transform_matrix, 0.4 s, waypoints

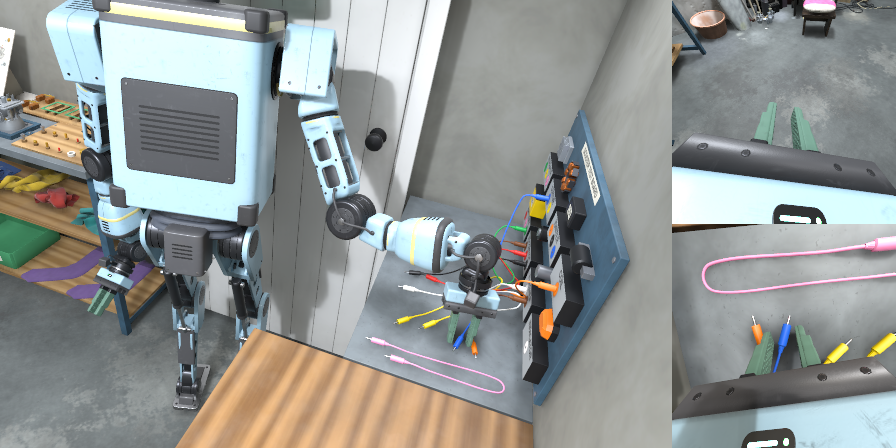R -309 -668 819, -31 2 -95, 5 100 0, 31. L -120 326 504, -80 26 -55, 42 89 -20, 22. Base. Camera -1047 -377 1598, 82 2 -58, 10 -99 11
right matrix: -0.950 0.048 -0.307 -0.309 0.044 0.999 0.019 -0.668 0.308 0.005 -0.951 0.819; gripper: 0.031
left matrix: -0.434 0.417 -0.798 -0.120 0.383 0.888 0.255 0.326 0.815 -0.195 -0.545 0.504; gripper: 0.022
base: 0.000 0.000 0.000

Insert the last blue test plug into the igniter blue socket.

right matrix: -0.951 0.048 -0.307 -0.309 0.044 0.999 0.020 -0.667 0.308 0.005 -0.952 0.819; gripper: 0.000
